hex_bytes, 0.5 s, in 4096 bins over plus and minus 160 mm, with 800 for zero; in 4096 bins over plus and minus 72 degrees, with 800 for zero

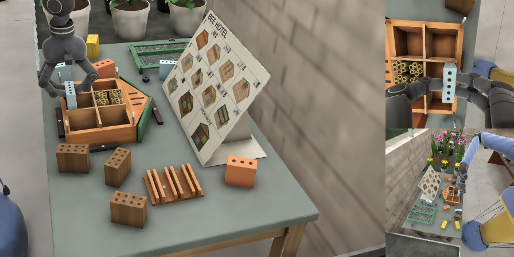R -298 650 1006, 0 100 0, -95 0 -31, 18, tips 0 -22 158, 15 19 159, -15 19 160. Base. Camera 754, 4 60 80, 100 -7 0

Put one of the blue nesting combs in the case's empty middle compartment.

7FF81089D800800800F94800800800800800800800800800800800800
